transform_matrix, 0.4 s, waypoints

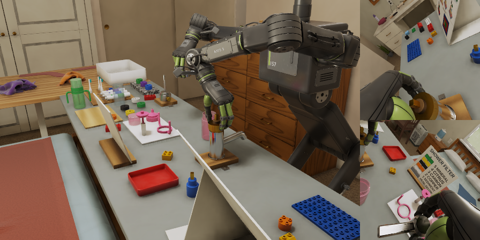R 395 -234 223, 1 0 -100, 92 40 1, 30, tips 14 24 124, 23 69 125, 6 69 125, -10 43 56, -22 42 50. L 463 117 140, 0 0 -100, 22 -97 0, 45, tips 14 -15 124, 24 -76 125, 5 -76 125, -10 -43 56, -22 -42 51. Base. Camera 975 949 546, -39 -84 -37, -90 43 -4
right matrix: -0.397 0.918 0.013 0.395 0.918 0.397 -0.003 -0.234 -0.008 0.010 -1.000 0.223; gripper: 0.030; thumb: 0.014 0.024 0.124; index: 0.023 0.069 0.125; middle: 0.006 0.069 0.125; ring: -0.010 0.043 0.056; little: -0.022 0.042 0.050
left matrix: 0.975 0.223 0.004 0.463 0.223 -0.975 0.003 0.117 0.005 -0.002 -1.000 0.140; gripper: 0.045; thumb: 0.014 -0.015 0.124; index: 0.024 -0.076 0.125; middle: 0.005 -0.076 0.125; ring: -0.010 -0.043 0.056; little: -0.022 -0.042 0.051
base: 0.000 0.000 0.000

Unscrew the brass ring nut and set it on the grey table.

right matrix: -0.397 0.918 0.012 0.395 0.918 0.397 -0.003 -0.235 -0.007 0.010 -1.000 0.223; gripper: 0.015; thumb: 0.016 0.050 0.116; index: 0.021 0.055 0.121; middle: 0.006 0.055 0.120; little: -0.021 0.041 0.051
left matrix: 0.980 0.199 0.002 0.463 0.199 -0.980 0.007 0.117 0.004 -0.006 -1.000 0.140; gripper: 0.031; thumb: 0.016 -0.026 0.123; index: 0.023 -0.070 0.124; middle: 0.005 -0.071 0.124; ring: -0.010 -0.044 0.055; little: -0.021 -0.041 0.051
